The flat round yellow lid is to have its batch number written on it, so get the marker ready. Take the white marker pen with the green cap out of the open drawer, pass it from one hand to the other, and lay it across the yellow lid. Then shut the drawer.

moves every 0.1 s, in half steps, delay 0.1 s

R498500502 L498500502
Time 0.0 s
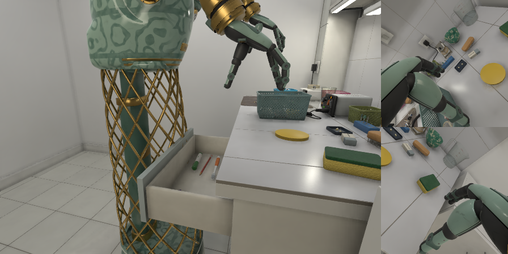C517 R527510350500600500596500471081t513490603i518589604m503590605e484416348 L558488427500600500404500529081t513510603i518411604m503411605e528404472

Rm500499500
Ri498500500m500484499
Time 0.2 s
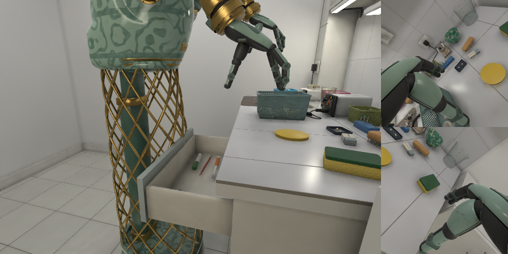C517 R527510350500600500596500471081t513490603i518589604m503590605e484416348 L558488427500600500404500529081t513510603i518411604m503411605e528404472

Ri496500500m500463488
Ri496500500m501453468
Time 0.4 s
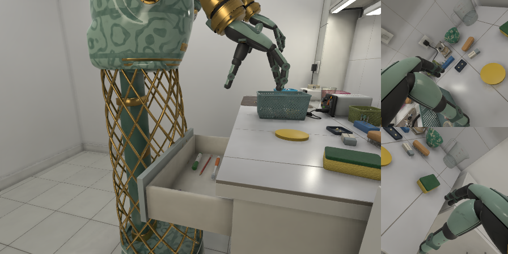C517 R527510350500600500596500471081t513490603i517589604m503580605e484416348 L558488427500600500404500529081t513510603i518411604m503411605e528404472

Ri497500500m502464463
Rm501484473
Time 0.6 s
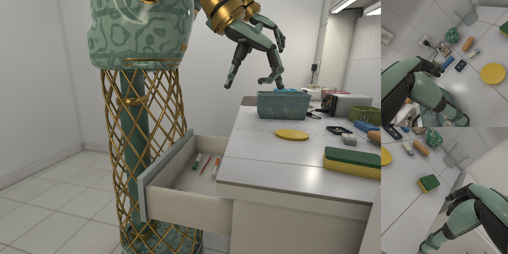C517 R527510350500600500596500471065t513490603i514589604m504545585e484416348 L558488427500600500404500529081t513510603i518411604m503411605e528404472

Rm501496488
Rm500499494
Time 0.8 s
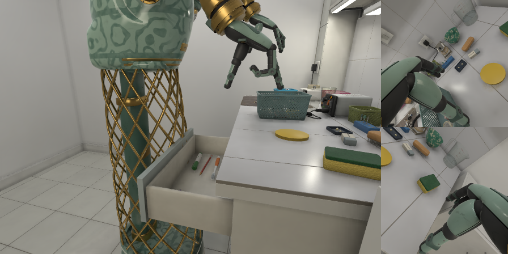C517 R527510350500600500596500471061t513490603i513589604m505537568e484416348 L558488427500600500404500529081t513510603i518411604m503411605e528404472

Rt500501500m500500496 Lt500499500i500501500m500501500
R483510509t500508501i500492501m500500497 L493508505t500491501i500509501m500509500
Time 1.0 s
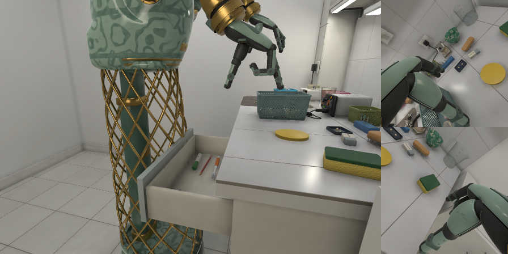C517 R527510350500600500596500471060t513490603i513589604m505537565e484416348 L558488427500600500404500529081t513510603i518411604m503411605e528404472

R461530518t500511498i500489497 L485522507t500489501i500513501m500512500
R441548522t500514492i500487491 L477534508500498502500t500486501i500513501m500512500
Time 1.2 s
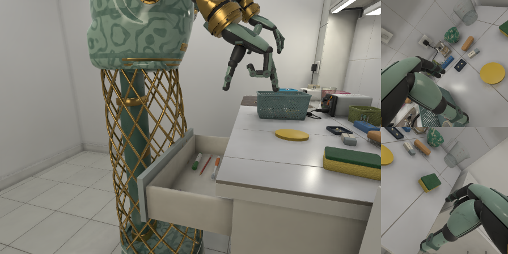C517 R525512351500600500596500471053t513494604i513584605m505537563e484417347 L557489428500600500404500529076t513505604i518417605m504416605e528404472

R430560526t500513487i500489487 L473540507t500488500i500512500m500512500
R424566529t501510496i500496500 L469546510498498502500t500488500i500511500m500512500
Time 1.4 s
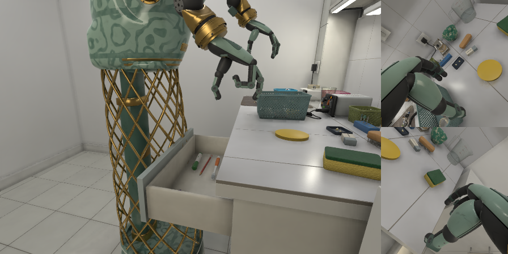C517 R518518353500600500596500471039t513504600i513574599m505537563e483422344 L555493428499600500404499528061t513497605i518425606m504423605e529406471

R421568532t500514498i501486498m500500498 L465554511499498504500t500490500i500509500m500511500
R421568534t499500496i499498496m501500500 L464562513t500488499i500506499m500504499
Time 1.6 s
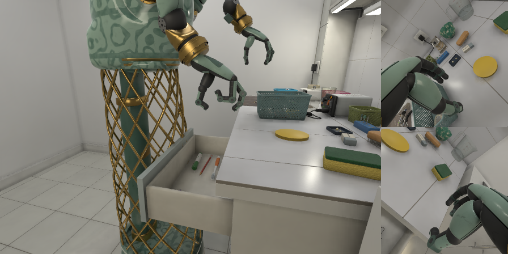C517 R510526356500600500596500471031t514510596i513571598m505537562e481431340 L551499429498600500404498528046t513490605i518432606m504431605e532409469

R421568534t500504499i501493497m500500499 L460566514501498504500t500498500i500503500m500503500
R421568534t501512497i502488496m500500498 L458566514499498504500t500493499i500507499m500504499
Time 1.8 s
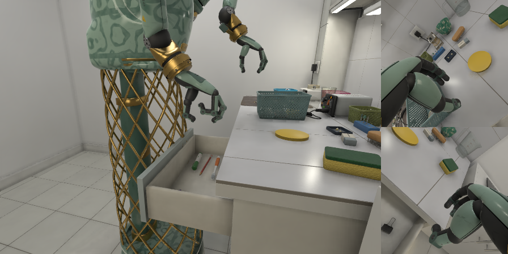C517 R501533360500600500596500471025t513513594i513565594m506537562e478441337 L547506430497600500404497527036t513484604i518436605m504434605e535414466

R419568532t500496498i500504497m500500501 L458566514499498504500t501481495i500514497m500509498
R419570532t499493497i499508497 L460568514501498504500t500501500i500499500m500501500
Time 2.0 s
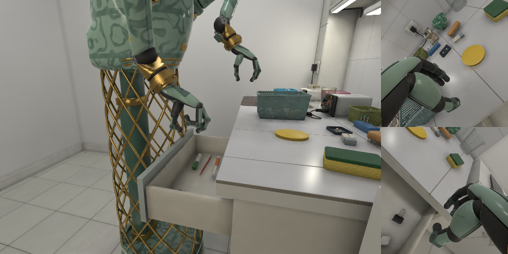C517 R493541363501600500596499471016t514519594i514558593m505537561e475452336 L543513431495600500404495526031t513482604i518440605m504437605e538420463

R419572532 L460568514501498504500m500498501
R423572533 L460566512499498504500
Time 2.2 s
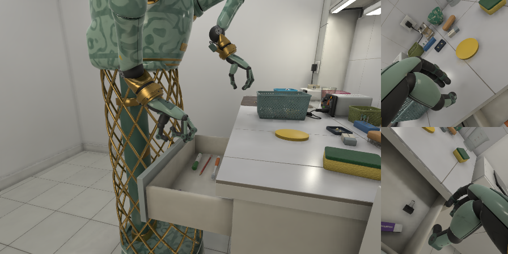C517 R485548366501600500596499471027t513512592i513567591m506537562e474462338 L539521432494600500403494525024t513477603i518442604m504439604e540428460

R429568532 L460566512499498504500e506576480
R444564525 L460568514501498504500e503580485
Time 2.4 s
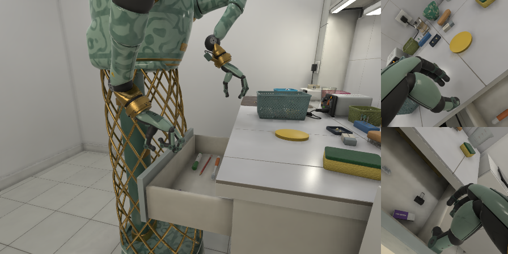C517 R477556369501600500596499471030t512510591i513569591m506537563e473472342 L534528433492600499403492525034t513484604i518437605m504437605e541436457

R464560515e498532521 L460568514501498504500e495578485
R481552508e495538529 L461566511501498504500
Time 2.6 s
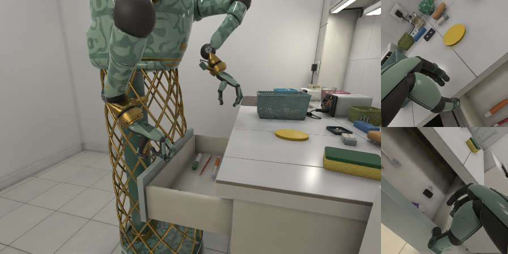C517 R472561371501600500596499471031t512510591i513569591m506537563e472480346 L531533434491600500403491524035t513484604i518437605m504436605e542445455

R493546503e499530527 L465564511499498504500
R502530500 L471558510e488562502
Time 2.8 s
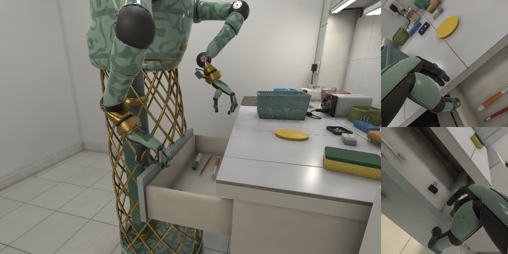C517 R470569372500600500596500471031t512509591i513569591m506537563e471485350 L526543436489599500403489523035t513485604i518437605m504436605e540454453

R510512498 L475552507e490558510
R512504498 L483546505500500502500e490550514
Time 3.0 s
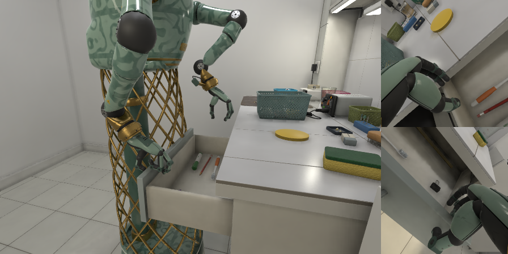C517 R470571371500600500596500471031t512509591i513569591m506536561e471487352 L523547436488599499403489523035t513485604i518437605m504436605e539461453

R514502497 L493540503
R515500495 L498534502
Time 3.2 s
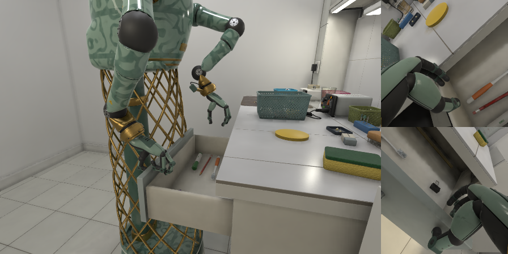C517 R472571371500600500596500471031t512509591i513569591m506537562e472487351 L521553437488599499403488523035t513485604i518437605m504436605e538467455

R517498495 L498528502
R524498495 L498520502
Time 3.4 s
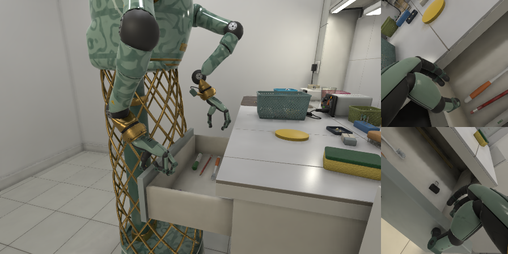C517 R474571370500600500596500471032t513508591i513569591m506537563e473486351 L521557437487599499403488523035t513485604i518437605m504436605e537470455

R529500492
R535500491
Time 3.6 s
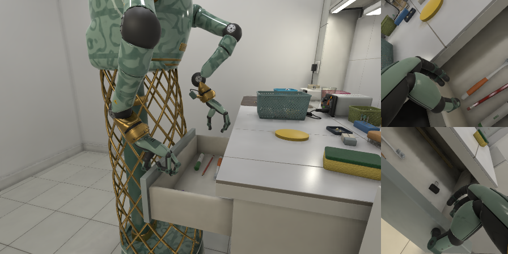C517 R476571370500600500596500471032t513508591i513569591m506537563e474485351 L521559437487599499403488523035t513485604i518437605m504436605e536472456

R537498491 L500500502
R535498491t499502499
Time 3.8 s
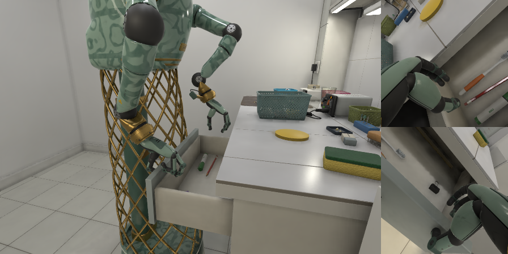C517 R479572369500600500596500471032t513508591i513569591m506537563e475484350 L521559437487599499403488523035t513485604i518437605m504436605e536472456

R533500492
R529498492
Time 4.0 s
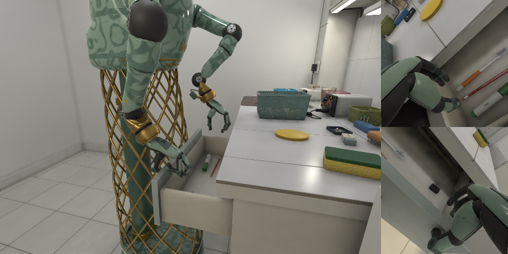C517 R484572367499600500596501471032t513508591i513569591m506537563e477483349 L521559437487599499403488523035t513485604i518437605m504436605e536472456

R526498495
R514488497t500502499
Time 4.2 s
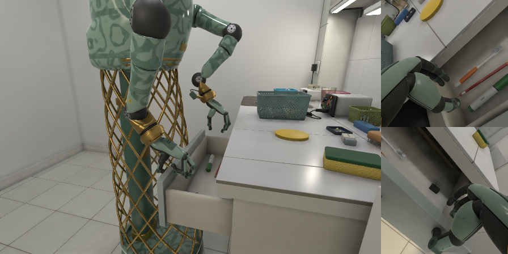C517 R486571367500600500596500471031t513509591i513569591m506537563e479482349 L521559437487599499403488523035t513485604i518437605m504436605e536472456

R504472499
R500456502500498498500
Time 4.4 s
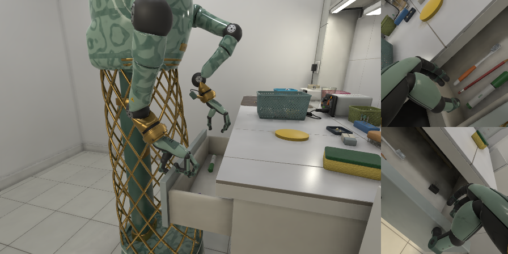C517 R488570366500600500596500471031t512510591i513569591m506537563e479481349 L521559437487599499403488523035t513485604i518437605m504436605e536472456

R507444503501496494500
R517432505504494491500t500499500e487446466
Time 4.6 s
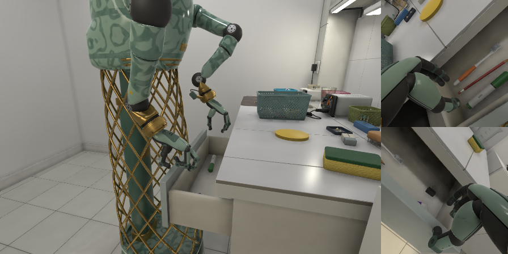C517 R488564366501600500596499472029t513511590i513569591m506537563e479478346 L521559437487599499403488523035t513485604i518437605m504436605e536472456

R532422506506492491500e485434464
R547418511506490489500e488428468
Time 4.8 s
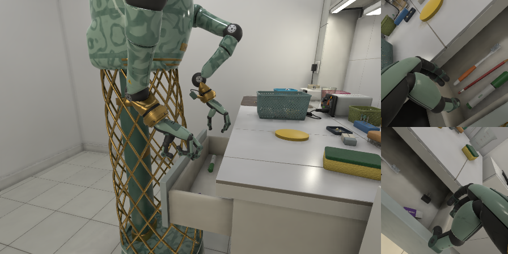C517 R491557366504600502597497474030t513510591i513569591m506537563e478472343 L521559437487599499403488523035t513485604i518437605m504436605e536472456

R560418515506490489500t500499500
R569420517506492491500
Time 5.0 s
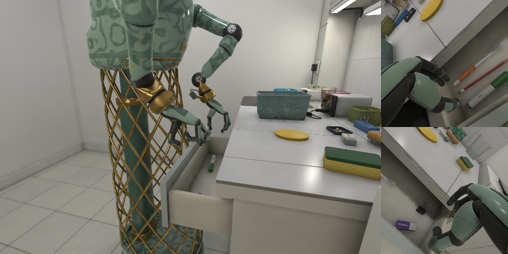C517 R497548367508600505597493478030t513510591i513569591m506537563e477464339 L521559437487599499403488523035t513485604i518437605m504436605e536472456

R573424521506492491500
R576430522506494491500
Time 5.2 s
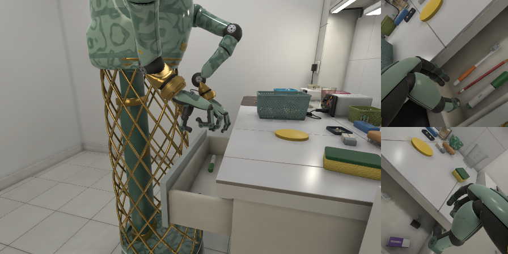C517 R505539369511599507598491480031t513509591i513569591m506537563e476457337 L521559437487599499403488523035t513485604i518437605m504436605e536472456

R576434522504494491500
R571442519502494491500
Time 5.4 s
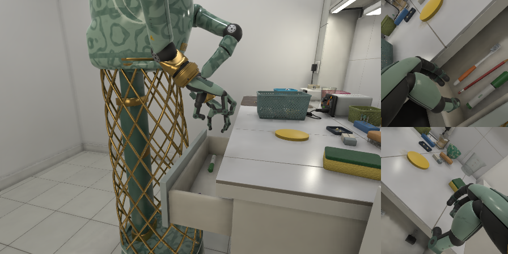C517 R514532371514599510598488482031t513509591i513569591m506537563e478451337 L521559437487599499403488523035t513485604i518437605m504436605e536472456

R560452517503496493500
R537470513503498495500 L498500502
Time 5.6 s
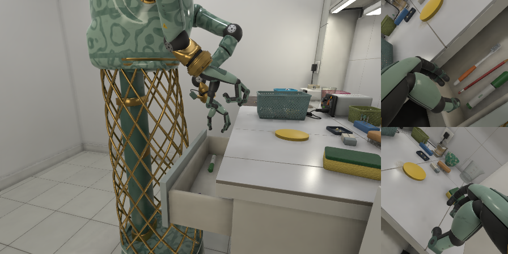C517 R521526373516598511598486485031t513509591i513569591m506537563e481446337 L521559437487599499403488523035t513485604i518437605m504436605e535472456

R513488506
hold
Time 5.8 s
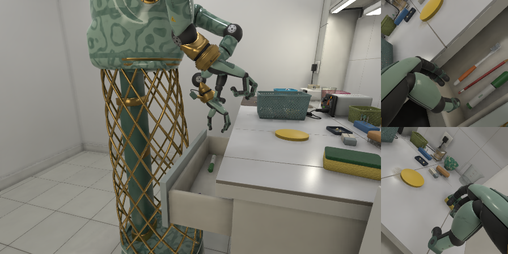C517 R524523374517598512598485485031t513509591i513569591m506537563e483443338 L521559437487599499403488523035t513485604i518437605m504436605e535472456

R498500502
hold
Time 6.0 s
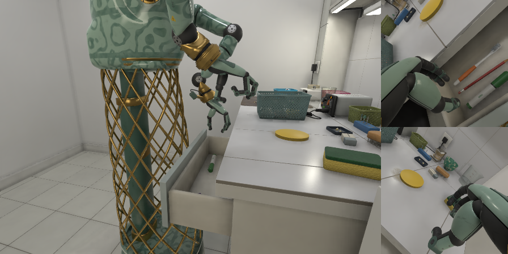C517 R525523374517598512598485485031t513509591i513569591m506537563e482443338 L521559437487599499403488523035t513485604i518437605m504436605e535472455

hold
hold
hold
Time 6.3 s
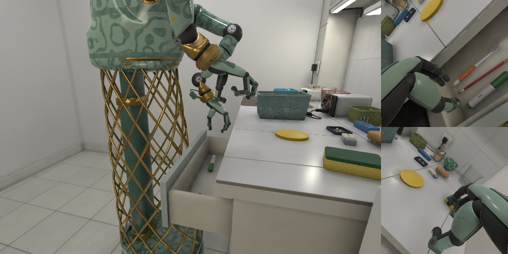C517 R525523374517598512598485485031t513509591i513569591m506537563e483443338 L521559437487599499403488523035t513485604i518437605m504436605e535472456

L499500504
R497500505
hold
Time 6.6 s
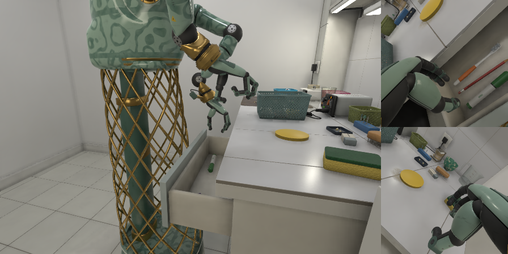C517 R525523374517598512598485485031t513509591i513569591m506537563e483443338 L521559437487599499403488523035t513485604i518437605m504436605e536472456

hold
hold
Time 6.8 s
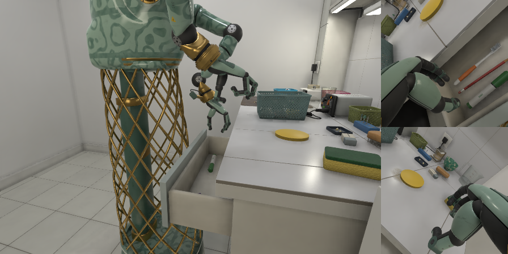C517 R525523375517598512598484485031t513509591i513569591m506537563e483443338 L521559437487599499403488523035t513485604i518437605m504436605e536472456

R498504502e498504500 L500506502e502506502
R498516502e498518500 L500518502e502518502
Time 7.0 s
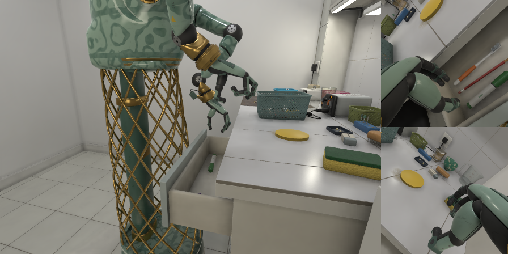C517 R525523375517598512598484485031t513509591i513569591m506537563e483443338 L521559437487599499403488523035t513485604i518437605m504436605e536472456

R498532502e500534500 L498534502e500532500
R498546502e504544501 L498546502e498544498
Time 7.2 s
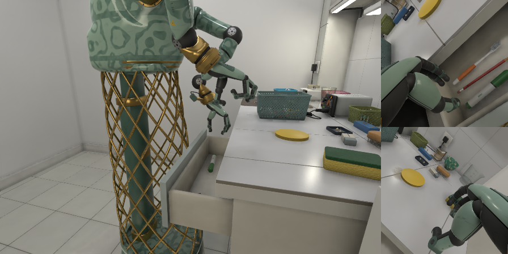C517 R525526375517598512598484485031t513509591i513569591m506537563e483445338 L521562437487599499403488523035t513485604i518437605m504436605e536474456

R498554502e506552501 L498554502e496550501
R498546502e502546502 L498546502e498544500
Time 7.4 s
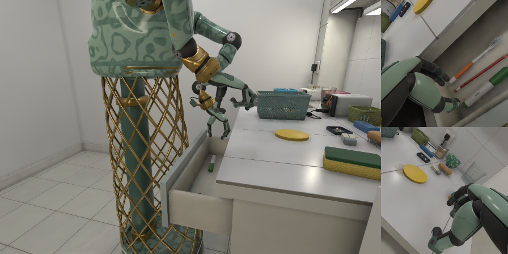C517 R525532374517598512598484485031t513509591i513569591m506537563e483450338 L521568437487599499403488523035t513485604i518437605m504436605e535479456

R498538502e500538500 L498538502e500538500
R498536502e500536500 L498536502e502536500
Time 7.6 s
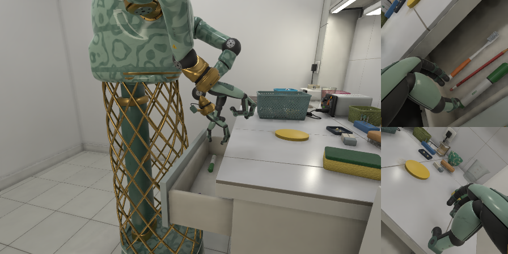C517 R525537374517598512598484485031t513509591i513569591m506537563e483455338 L521573437487599499403488523035t513485604i518437605m504436605e535484456

R498536502e500536500 L498536502e502536500
R498528502e496530499 L500528502e506530497
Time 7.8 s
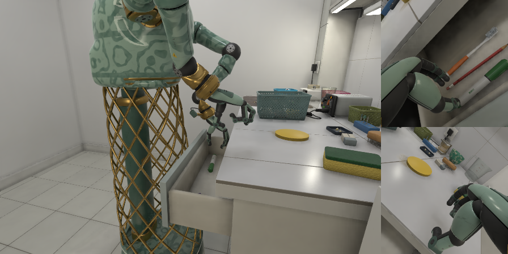C517 R525541374517598512598484485031t513509591i513569591m506537563e483459338 L521577437487599499403488523035t513485604i518437605m504436605e535488456

Re496514499 Le504514497
L498502500
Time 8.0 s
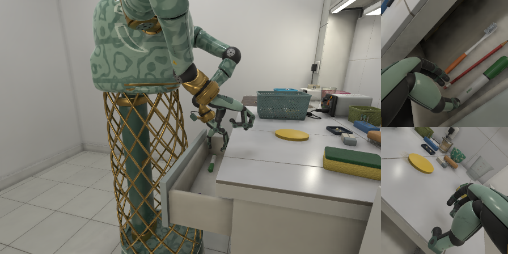C517 R525544374517598512598485485031t513509591i513569591m506537563e483463338 L521580437487599499403488523035t513485604i518437605m504436605e536492456

hold
L498502502
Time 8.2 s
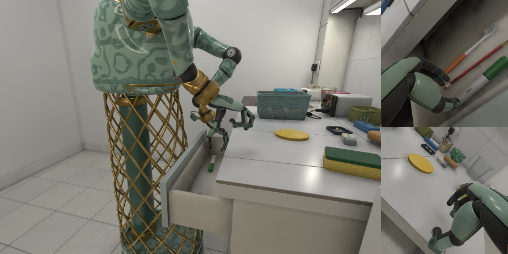C517 R525543374517598512598484485031t513509591i513569591m506537563e482463338 L521579437487599499403488523035t513485604i518437605m504436605e536492456

hold
L498504502t500503500i500497500m500497500
L498516500500498498500
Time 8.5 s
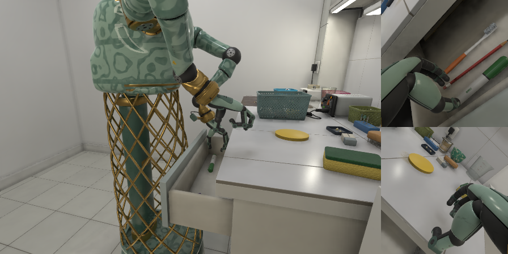C517 R525543374517598512598484485031t513509591i513569591m506537563e483463338 L521580437487599499403488523035t513485604i518437605m504436605e536492456

L498528500499498496500m500498500
L498530502
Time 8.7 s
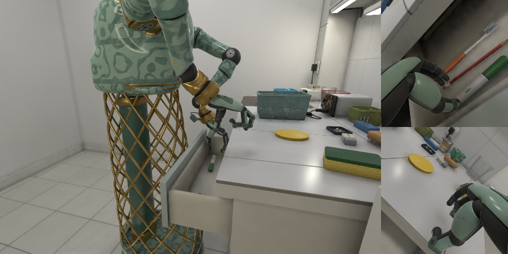C517 R525543374517598512598485485031t513509591i513569591m506537563e483463338 L521581437488599499403488522039t513486604i518435605m504434605e535493456

L498526502
L498524500
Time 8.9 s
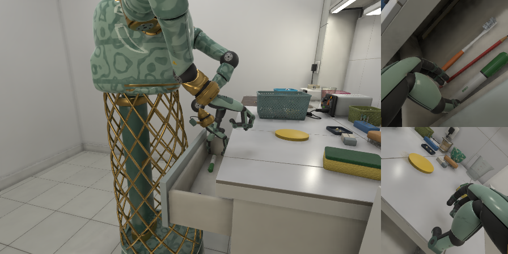C517 R525543374517598512598485485031t513509591i513569591m506537563e483463338 L521584437489599499403489522041t513487604i518434605m504434605e533496456

L498522500
L500518502
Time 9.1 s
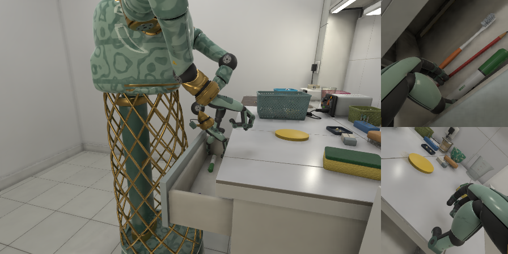C517 R525543374517598512598484485031t513509591i513569591m506537563e483463338 L521587437489599499403489522041t513487604i518434605m504434605e532498456

L498514502
L498508502
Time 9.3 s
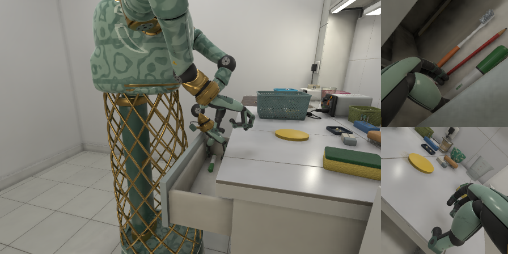C517 R525543374517598512598484485031t513509591i513569591m506537563e483463338 L521589437489599499403489522041t513487604i518434605m504434605e531499456

hold
hold
